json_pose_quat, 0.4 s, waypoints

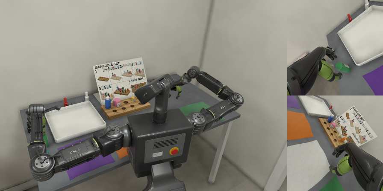R 398 -262 181, -2 0 -100, 71 71 -1, 38, tips 15 20 124, 24 73 125, 6 73 125, -10 41 65, -21 39 59. L 331 559 128, 0 0 -100, -96 -27 0, 56, tips 15 -11 125, 23 -82 126, 6 -82 126, -10 -41 66, -21 -39 60. Base. Camera -775 376 967, 81 -29 -51, -31 -95 5
{"right": {"position": [0.398, -0.262, 0.181], "rotation": [0.007, -0.382, -0.924, 0.004], "gripper": 0.038, "thumb": [0.015, 0.020, 0.124], "index": [0.024, 0.073, 0.125], "middle": [0.006, 0.073, 0.125], "ring": [-0.010, 0.041, 0.065], "little": [-0.021, 0.039, 0.059]}, "left": {"position": [0.331, 0.559, 0.128], "rotation": [0.000, 0.796, -0.605, 0.003], "gripper": 0.056, "thumb": [0.015, -0.011, 0.125], "index": [0.023, -0.082, 0.126], "middle": [0.006, -0.082, 0.126], "ring": [-0.010, -0.041, 0.066], "little": [-0.021, -0.039, 0.060]}, "base": [0.000, 0.000, 0.000]}

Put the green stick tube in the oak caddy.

{"right": {"thumb": [0.015, 0.019, 0.124]}, "left": {"position": [0.331, 0.559, 0.091], "rotation": [-0.001, 0.796, -0.605, 0.000], "index": [0.023, -0.083, 0.125], "ring": [-0.010, -0.041, 0.067]}}
